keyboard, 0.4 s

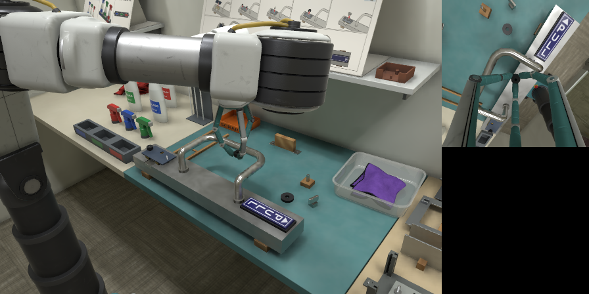R 7 502 787, 0 100 0, -69 0 -73, 16, tips 0 -14 199, 12 8 199, -12 7 200. Base. Camera 672, -4 52 85, 100 8 0

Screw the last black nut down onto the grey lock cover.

> a84 w50 x15
